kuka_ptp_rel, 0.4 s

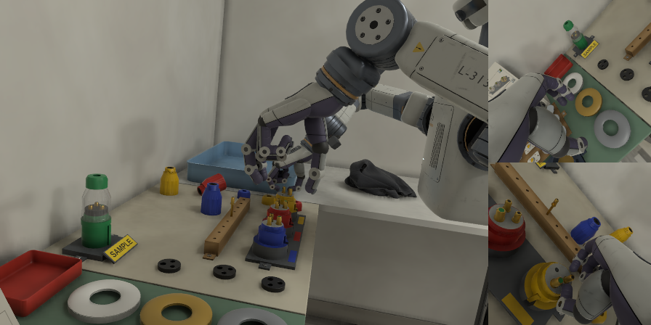R joints 104 58 -119 135 42 -56 76, 457 -158 856, 6 2 -100, 94 33 6, 10, tips 18 29 107, 18 64 108, 6 43 69, -10 42 60, -22 40 54. L joints 113 95 -86 124 94 -77 16, 415 386 1034, 0 0 -100, -97 26 0, 60, tips 15 -9 125, 24 -84 126, 6 -84 126, -10 -40 66, -22 -39 59. Torso joints 602. Camera 374 938 1171, 17 -96 -21, -98 -20 9

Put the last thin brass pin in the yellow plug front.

R: PTP_REL {A1 2.42, A2 -5.31, A3 4.14, A4 -1.81, A5 5.91, A6 -6.43, A7 4.98}
R: GRIP(9.2)
R: SET_middle({middle_x 0.0, middle_y 1.3, middle_z 2.7})
R: SET_ring({ring_x 0.1, ring_y 0.3, ring_z 0.5})
R: SET_little({little_x -0.7, little_y 0.2, little_z 1.3})
L: PTP_REL {A1 -0.09, A2 -0.04, A3 -0.11, A4 -0.21, A5 -0.01, A6 0.13, A7 -0.16}
L: GRIP(59.5)
